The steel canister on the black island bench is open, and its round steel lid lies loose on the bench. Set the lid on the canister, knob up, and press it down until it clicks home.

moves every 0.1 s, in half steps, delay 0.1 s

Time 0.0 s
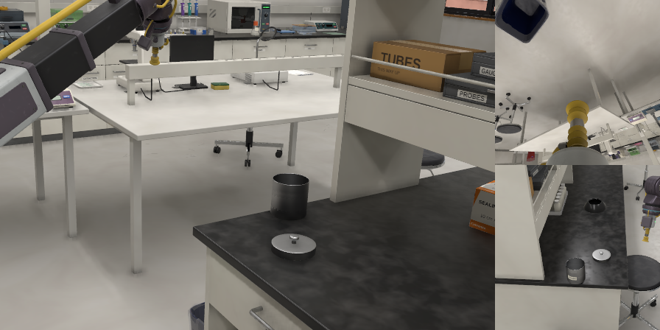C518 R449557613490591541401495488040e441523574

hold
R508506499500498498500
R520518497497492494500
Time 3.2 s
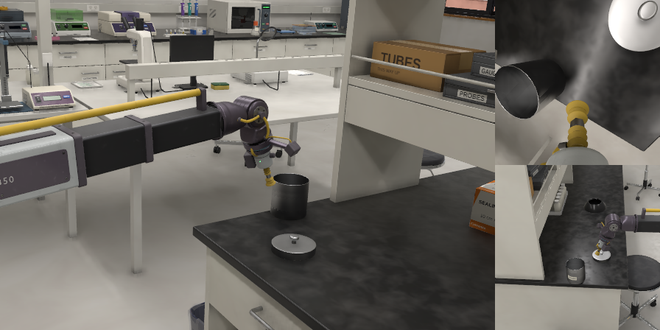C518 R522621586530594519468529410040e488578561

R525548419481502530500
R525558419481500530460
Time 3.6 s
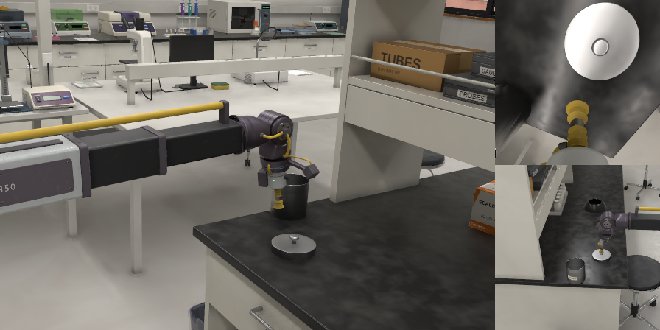C518 R526629573513599508464512408040e501584553

R509560472492500512500
R502544489497500505500
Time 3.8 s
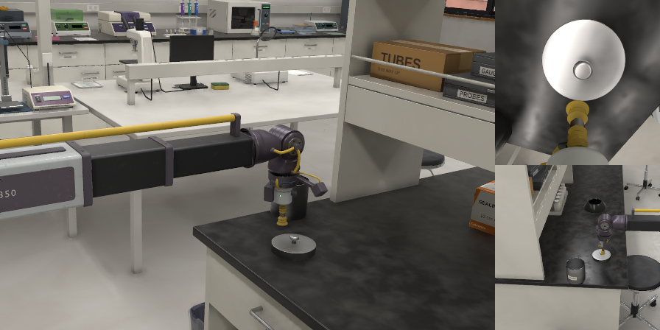C518 R528639565502600502463502407000e506590550

R500530498
R500520500
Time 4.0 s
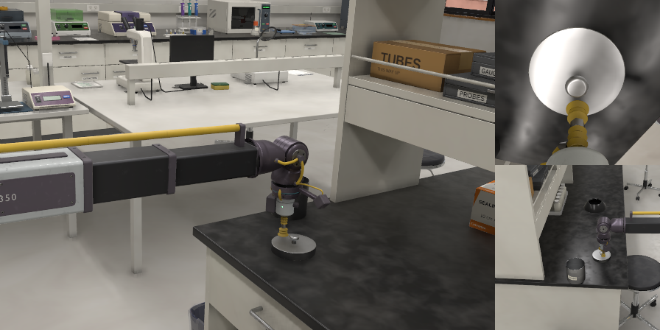C518 R529643564500600500463500407000e508595550

R500510500
hold
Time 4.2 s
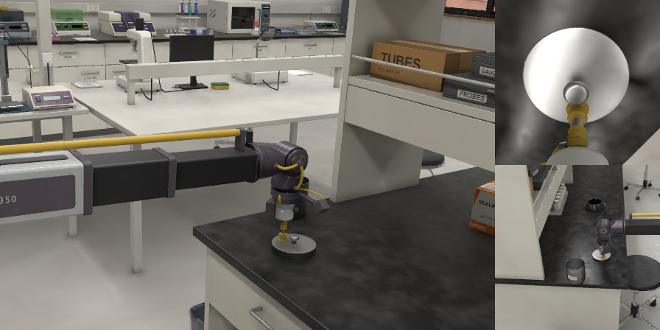C518 R529646564500600500463500407000e508597550

hold
R500488502
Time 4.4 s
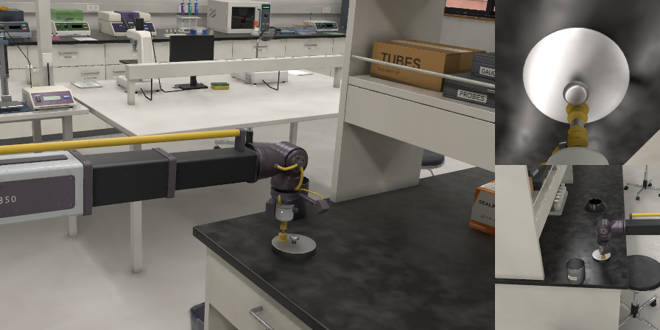C518 R529646564500600500463500407000e508597550

R499470506
R499448516
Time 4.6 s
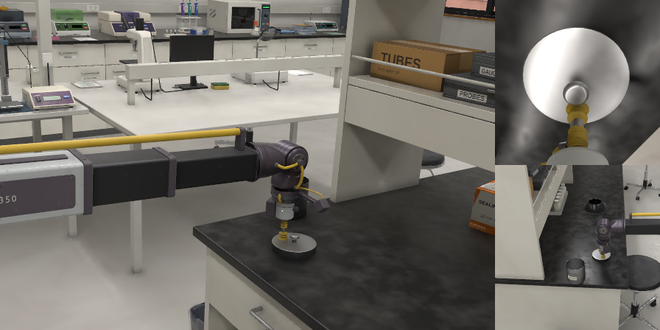C518 R529644564500600500463500407000e508596550

R501434528
R502424546
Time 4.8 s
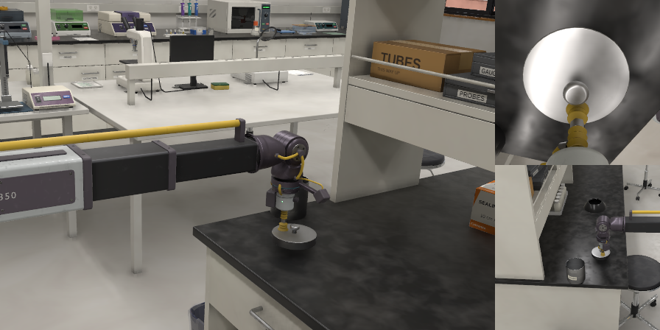C518 R529640565500600500463500407000e508592551

R501422563
R501428577
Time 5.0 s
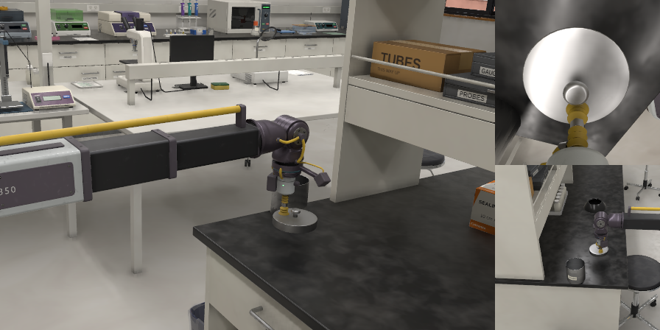C518 R529630571500600500463500407000e508585555

R502438585
R503444591
